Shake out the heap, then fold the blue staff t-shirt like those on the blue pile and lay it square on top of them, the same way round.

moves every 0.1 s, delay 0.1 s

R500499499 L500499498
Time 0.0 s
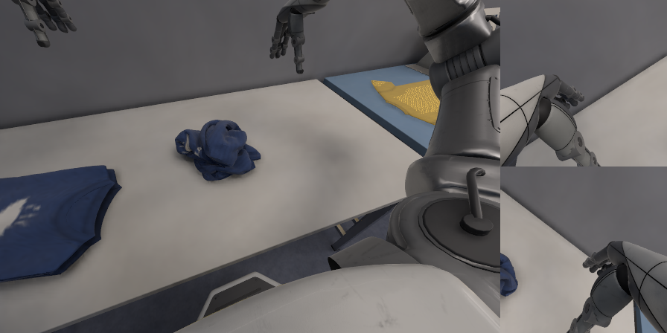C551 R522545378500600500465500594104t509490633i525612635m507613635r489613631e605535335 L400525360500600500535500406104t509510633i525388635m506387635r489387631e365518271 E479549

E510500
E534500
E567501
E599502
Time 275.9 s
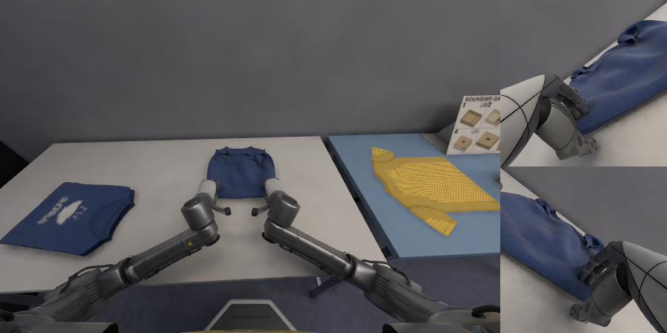C547 R517658356498595531495469595040t514523634i525579635m507579635r489579631e589640267 L461658355498595531505531405040t514477634i525421635m506421635r489421631e393636265 E500546

hold
R501500499
hold
L500500499
R500500500 L500501500
hold
R500501500
L500500499t500501501
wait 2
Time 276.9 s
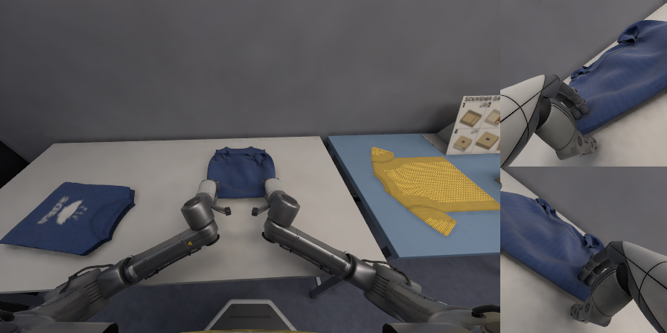C547 R517658357498595530495469595040t514523634i525579635m507579635r489579631e589640268 L461658356498595531505531405039t514477634i525421635m506421635r489421631e393636265 E500546

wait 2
R500501500t500501500i500498500m500499500r500498500 L500501500t500498500m500501500r500502500
Rt501504500i500495500m500496500r500495500 L500501501t501494499i500504500m500505500r500505500
R500501501m500496500 L500502501
R500501501t501504500i500495500m500496500r500495500 Lt501495500m500505500r500505500
R500501500501500500500t500503500i500495500m500496500r500495500 L501500500i500504500m500505500r500505500
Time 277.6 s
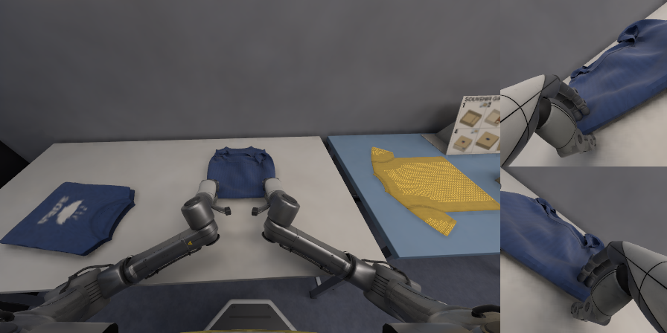C547 R517658357498595530495470595035t514525634i525576635m507576635r489576631e589640268 L461658356498595531505531405034t515473634i525423635m506424635r489424631e393636265 E500546

R500501500t500503500i500495500m500496500r500495500 L501500500t500498500m500505500r500505500
Rt500503500i500495500m500496500r500495500 L500501500500499500500t501497500i500504500m500505500r500505500
R500501501t500503501i500495500m500496501r500495500 L500501501t501497500i500504500m500505500r500505500
Rt500503501i500494500m500496501r500495500 Lm500505500r500505500
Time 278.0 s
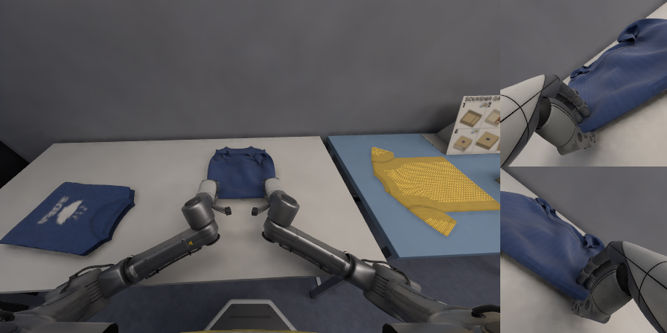C547 R517659357498595531495469595025t515530634i525570636m507571635r489570631e589640268 L461659356498595531506531405023t515468634i525428635m506430635r489430631e393636265 E500546

R500501500t501503500i500494500m500495500r500495500 Lt500497500i500504500m500505500r500505500
R500502500t501505500i500494500m500494500r500495500 L500501500t500497500i500504500m500505500r500505500
R500502501t501506500i500493500m500494500r500495500 L500501501t501497500i500504500m500506499r500505500
Ri500493499m500494499r500495500 Lt500497500i500504500m500506499r500505500
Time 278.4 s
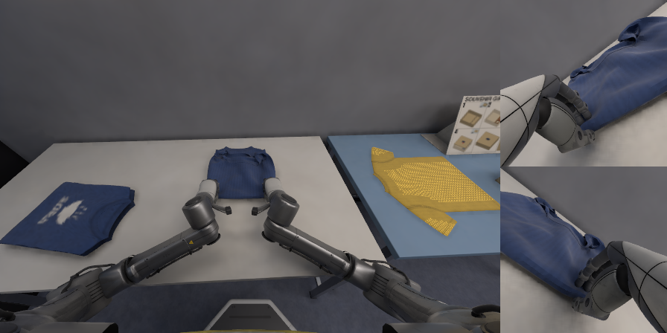C547 R517659358498595531495469595017t516533634i525565636m507567636r489564632e588640268 L461659357498595531506531405016t516465634i525432635m506435636r489436631e394636265 E500546

Rt501505500i500492499m500493499r500495500 L500501500t501497500i500504500m500506499r500506500
R500502500t501506500i499492499m500493499r500494500 L500501500t501496500i500504500m500505500r500506500
Rt501507499r500494500 L500502500t501496500i500505500m500506500r500506500
R500502500t501508499i499493498m500493499r500494500 L500502500t501495500i500505500m500501499r500506499
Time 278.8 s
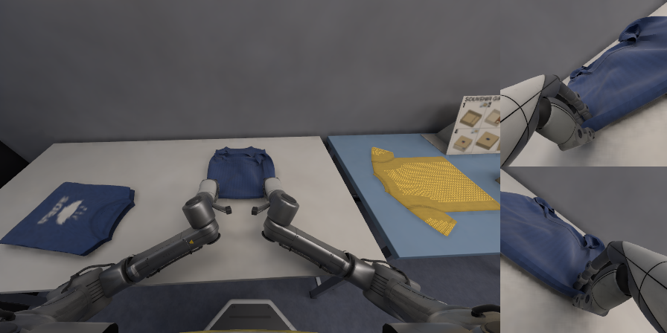C547 R517659358498595531495469595006t516537635i526558636m507561636r489557632e588640268 L461659357498595531506531405009t516463634i525437635m507439636r489442632e394636266 E500546

Rt501503499m500493499 Lt501494500i500506500
Rt501510497i499493498m499496498 Lt500498500i500506500m500500499
Rt503526490i496486494m499492495 Lt500499499i500508499
Rt505539482i494479490m499488493 Lt501488496i499508497m500504499r500501500
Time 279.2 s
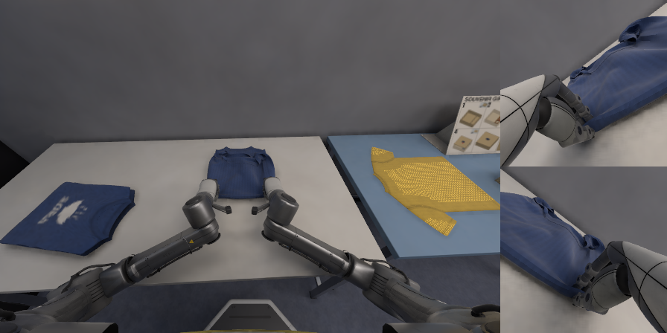C547 R517659359498595532495468595003t516537635i526555636m507558637r489552632e588640268 L461659357498595531506531405006t516461635i525440637m507439635r489447632e394636266 E500546

Rt506543478i493476488m499487493 Lt503472490i497515493m499508497
Rt506542478 Lt505459481i495521489m499511495
Rt506542478 Lt506459479i494522489m499512494
Rt506542478 Lt505460479
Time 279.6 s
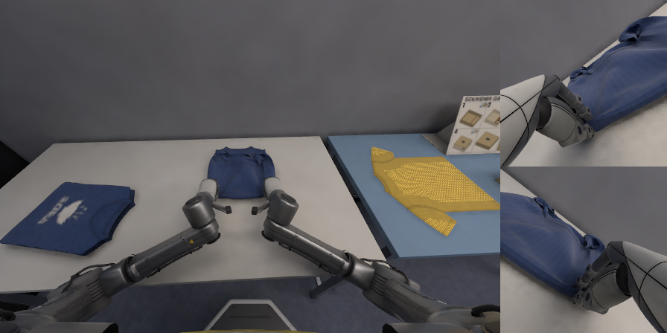C547 R516659359498595532495468595001t517539635i525555636m507558636r489552632e588640268 L461659357498595531506531405002t517459635i526443636m506440636r489446632e394636266 E500546

Rt506542479 Lt505461479
Rt506542479m499486493 Lt505461479
Rt506542478 Lt505461479r500502499
Rt506542479 Lt505461479
R501502500500500500500t506542479 Lt505461479
Rt506542479 Lt505461479
R501502499t506542479 Lt505461479
R501502499t506542478 Lt505461479
Rt506542478 Lt505461479
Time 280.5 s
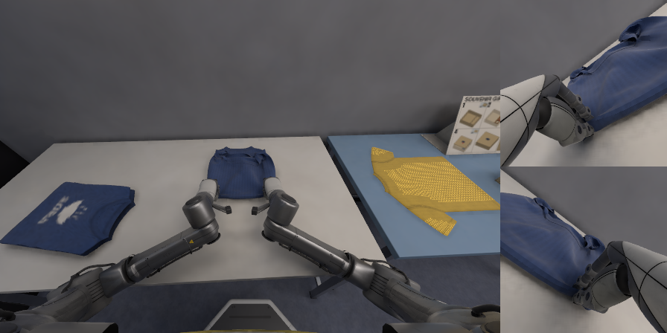C547 R516659359498595532495468595001t517540635i526555636m506559636r489552632e588640268 L461659357498595531506531405000t517458634i526442636m506440636r488446632e394636266 E500546

Rt506542478 Lt505461479
Rt506542478 Lt505461479
Rt506542478 Lt505461479
Rt506542478 Lt505461479
R501501500t506542478 L500501500t505461479
R501498500t506542478 L500497501t505461479
R501494501499500500500t506542478 L500494501t505461479
R501491502t506542478 L500491501t505461479
R500489502t506542479 L500488502500501500500t505461480i494523489
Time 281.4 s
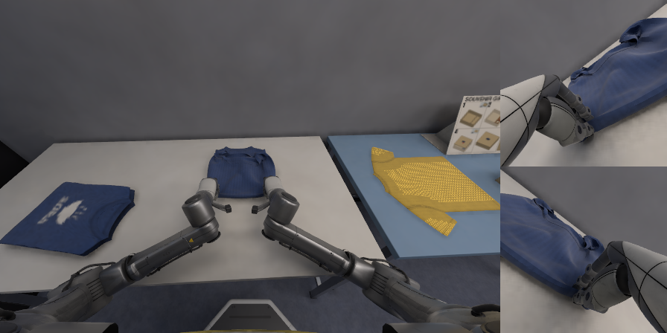C547 R517657359498595531494469595000t517540635i526555636m506559636r489552632e588640268 L461658357498595531506531405000t517458634i526443636m506440636r488447632e394636266 E500546

R500484503501500500500t506542479 L500483504502501500500t505461480
R500479505502500500500t506542479 L500480505503500500500t505461479e498494510
R500477507503500500500t506541478 L500478506503500500500t505461479i495524488m499513493r500501500
R499478507503500500500t506541478e500494513 L500478507503500500500t505461479
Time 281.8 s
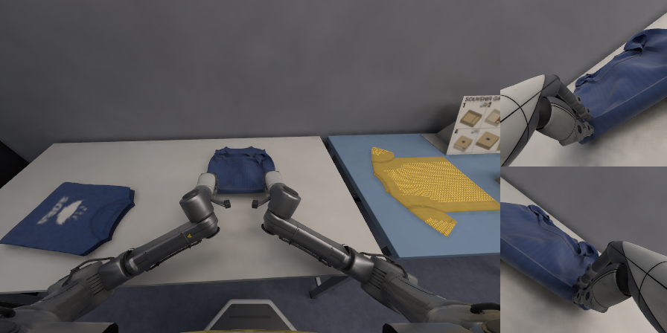C547 R517651361498594533494467594000t517540635i526555636m506559636r489552632e588639271 L461651360498594533505533406000t517457634i525442636m506440636r488448631e393634269 E500546

R499478507503500500500t506541478e500494514 L499478507503500501500t505461479m500513494
R500480507503500500500t506541478 L500480506503500501500t505461479
R500488503t506541478 L500487503t505461479
R500495500501500500500t506541478 Lt505461479
